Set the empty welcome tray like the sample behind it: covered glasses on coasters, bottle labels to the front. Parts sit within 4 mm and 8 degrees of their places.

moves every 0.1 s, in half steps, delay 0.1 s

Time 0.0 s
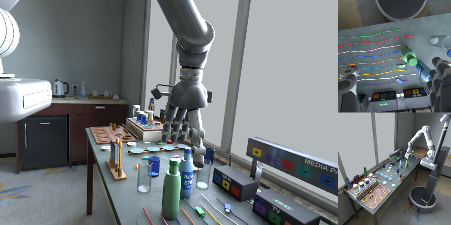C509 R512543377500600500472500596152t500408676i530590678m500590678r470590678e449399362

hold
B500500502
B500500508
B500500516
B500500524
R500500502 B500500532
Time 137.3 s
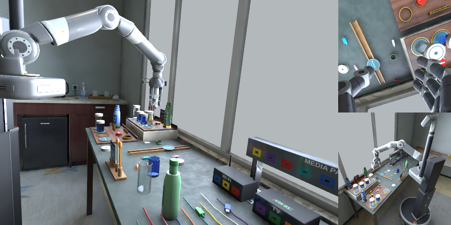C509 R479537565500600503492496600090t500442676i530556678m500556678r470556678e417431495

hold
hold
R508498491500498500500 B500500500
R517502483500494500500
R527522470500492500500
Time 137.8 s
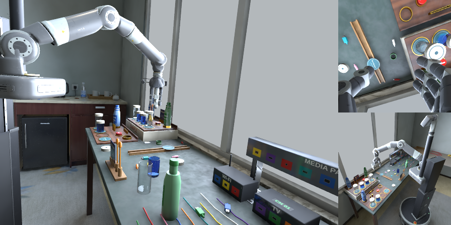C509 R480537564500600503490497599090t500442676i530556678m500556678r470556678e418431495

R537544461500490500500
R542560456500486500500
R542568456500484500500
R544572457500486500500
R541574458500486500500
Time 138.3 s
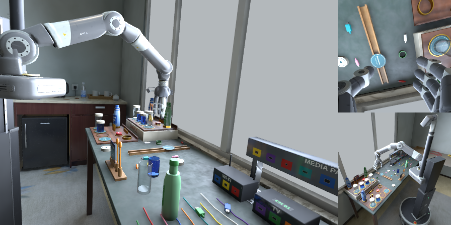C509 R491552553499600503478497598090t500442676i530556678m500556678r470556678e425438492

R539578460500484498500
R539578460500486498500
R537580461500486498500
R532580467500484498500
R527582472500486498500
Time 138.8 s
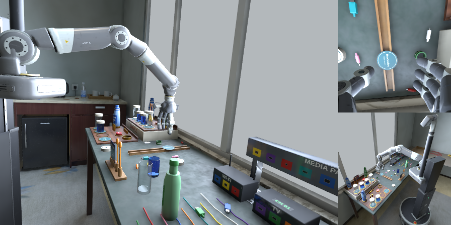C509 R501574542499600502464498593090t500442676i530556678m500556678r470556678e435453488

R522578477500488500500
R515564484500490500500
R507546493500494498500
R500524498
hold
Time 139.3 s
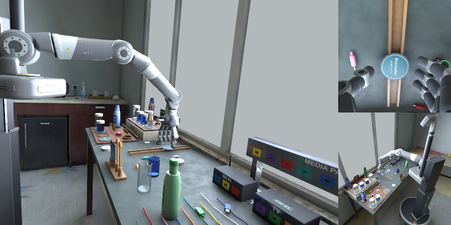C509 R505592538498600502456498590090t500442676i530556678m500556678r470556678e439470487

hold
hold
R500514500
R502528502
R502532502t500503500i500498500m500498500r500498500
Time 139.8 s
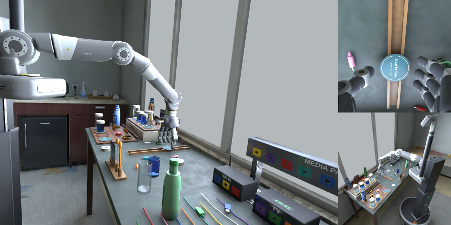C509 R505594538499600502456498590090t500442676i530556678m500556678r470556678e439471487

R502524502t500501500
R500514500t500503500
Rt500501500
Rt500500499
Rt500504500i500496500m500496500r500496500
Rt500512500i500488500m500488500r500488500
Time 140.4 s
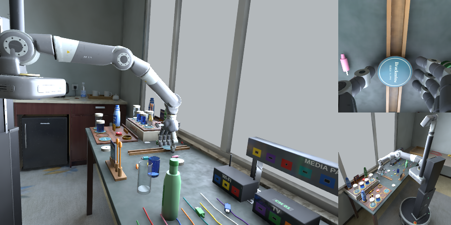C509 R506599538499600502456498590086t500444676i530554678m500554678r470554678e439477487

Rt500512500i500488500m500488500r500488500
Rt500501500i500499500m500499500r500499500
Rt500502500i500503500m500499500r500503500
Rt500504500i500503500m500497500r500503500
hold
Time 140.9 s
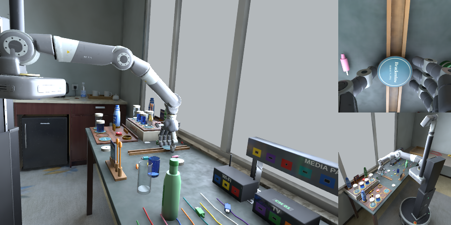C509 R506599538499600502456498590077t500449676i530547678m500550678r470548678e439476487

Rt500506499i500497500m500494500r500498500
Rr500497500
Rm500493499
Rt500505500i500498500m500492500r500497500
R498498500i500498500
R492484499500504500500t500506500
R480470501500508500500
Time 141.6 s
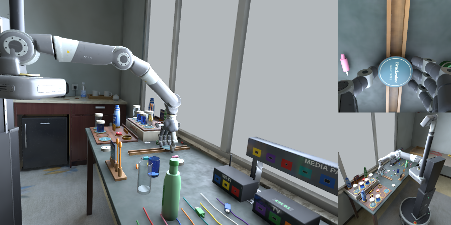C509 R505599538499600502456498590076t500451676i530544678m500550679r470544678e439476487

R453466502500518500500m500491499
R424472504500528500500
R408478505500532500500
R399482508500534500500
R399488510500534502500
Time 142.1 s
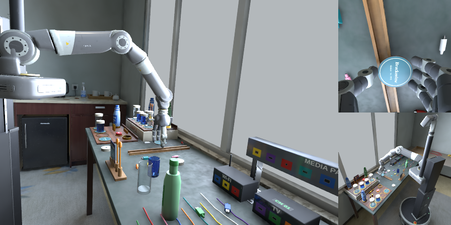C509 R490591539500600503475497597075t500452676i530544678m500550679r470544678e435456489

R396490515500534502500
R398492518500536502500
R399492520500536502500
R401494524500534502500
R402496528498534502500
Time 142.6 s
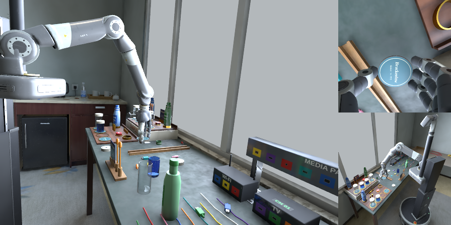C509 R462589543501600503509497600075t500451676i530544678m500550679r470544678e422440497

R402496530498534502500
R401496534500534502500
R405498535500534500500e425484548
R406500539500534500500
R405500545500534500500
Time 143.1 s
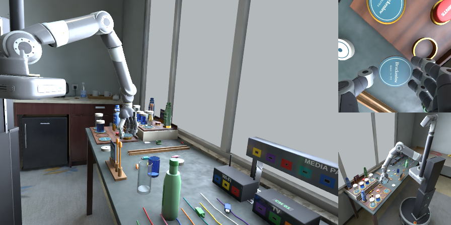C509 R434588552501600503542497591075t500451676i530544678m500550679r470544678e404433510

R407502546498534500500
R411502548498534500500
R410504552500534500500
R412506554502534500500
R416508555502534500500
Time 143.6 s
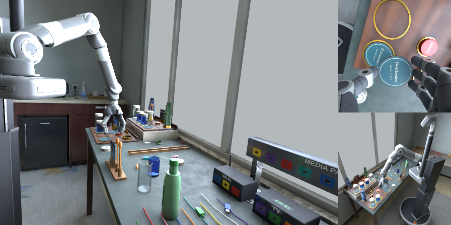C509 R409588566502600501570498572075t500451676i530544678m500550679r470544678e382434522

R422512556500532500500
R431516551500530500500
R453522537502522500500
R474526520502512500500
R491516507
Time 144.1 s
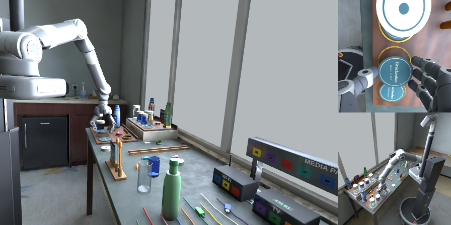C509 R389592580502600501587498549075t500451676i530544678m500550679r470544678e364441530

R498504502500500500500
hold
hold
hold
R500500500
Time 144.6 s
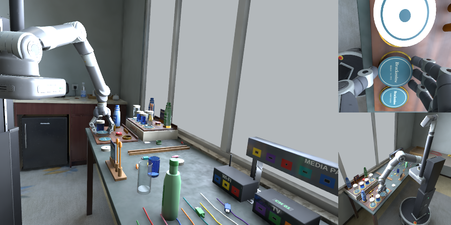C509 R388595581502600501588497547075t500451676i530544678m500550679r470544678e362443531

R500502500
R500508502
R502512502
R502510500
R500506500500502500500t500503500m500496500
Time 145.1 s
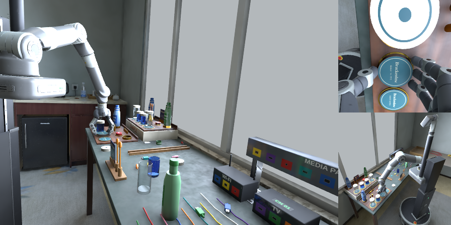C509 R388597582502600501588498547075t500451676i530544678m500550679r470544678e363445532

Rt500501500m500499500
Rt500498500i500502500m500501500r500502500
Rt500497500i500503500m500502500r500503500
Rt500495500i500505500m500504500r500505500
Rt500493500i500509500m500506500r500509500
Rm500504500
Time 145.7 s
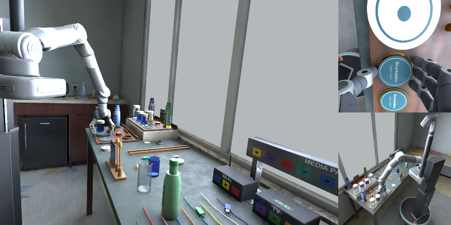C509 R388597582502600501589498546080t500449676i530546678m500553679r470546678e363445532

Rt500497500m500500499r500505500
Rm500497500
Rm500497500
hold
hold
R503480496t500508500i500492500m500492500r500492500
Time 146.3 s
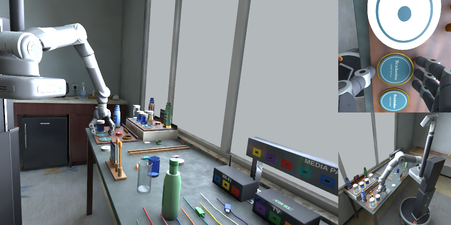C509 R388597582502600501589498546086t500444676i530553678m500554678r470553678e363445532

R508462489t500501500i500499500m500499500r500499500
R526458468t500504500i500498500m500498500r500498500
R543464446t500505500i500495500m500495500r500495500
R556470430t500504500i500495500m500495500r500495500
R561474423t500505500i500495500m500495500r500495500
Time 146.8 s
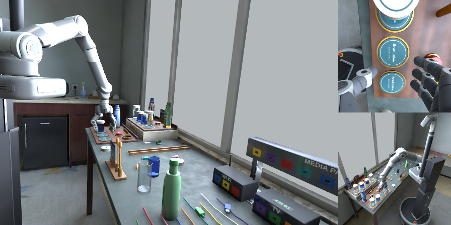C509 R395588573502600502589497546075t500450676i530548678m500548678r470548678e366436527

R564478419t500501500i500499500m500499500r500499500
R564480419t500504499i500498499m500498499r500498499
R564482419i500497500m500497500r500498500
R564484419i500499500m500498500
R564484419t500500501m500499500r500500501
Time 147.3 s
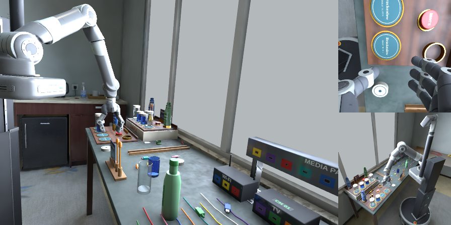C509 R413582550502600502589497546067t500454676i530544678m500544678r470544678e382425517

R566486420t500500501i500499500r500499500
R564486419500500500500i500499500
R564486419t500501500
R564488419
R566490420
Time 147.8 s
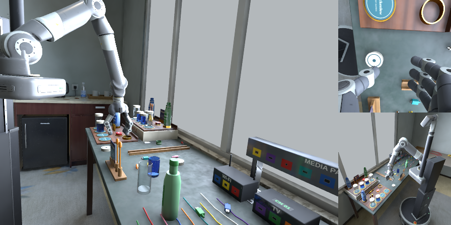C509 R430578528502600502589497546066t500454676i530543678m500543678r470543678e397419503

R566490420
R564490419
R564490419
R564490419
R566492420
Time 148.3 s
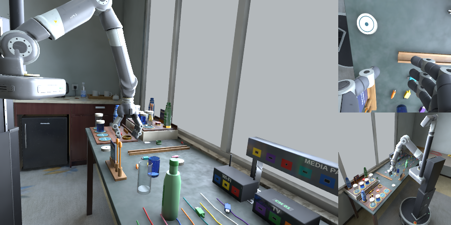C509 R449576505502600502589497546065t500455676i530543678m500543678r470543678e411416487

R566492418
R564494419
R564494419e528504452
R564496419
R566496420
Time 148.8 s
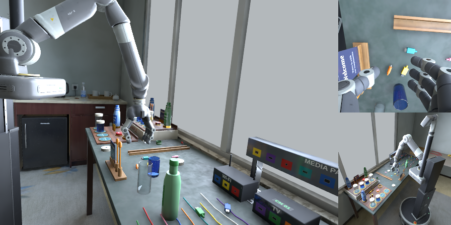C509 R469574480502600502589497546065t500455676i530543678m500543678r470543678e423417468

R566498418
R564500419500500498500
R561504425
R554508432
R538516452
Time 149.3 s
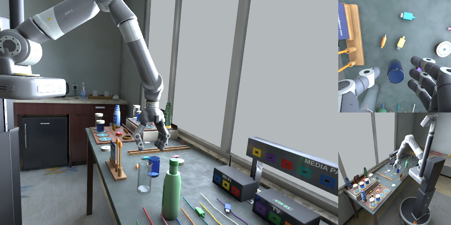C509 R485574460503600502589497546065t500455676i530543678m500543678r470543678e429421455

R523522473
R508516489
hold
hold
hold
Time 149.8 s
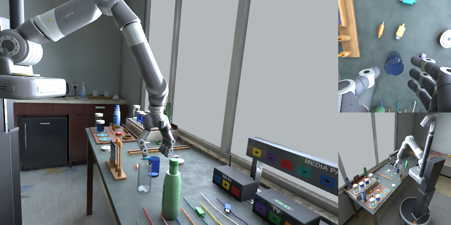C509 R489577454503600502589497546065t500455676i530543678m500543678r470543678e433425450

hold
R500520500
R500540500
R500546500t500504499i500498500m500498500r500498500
R500540500t500502500
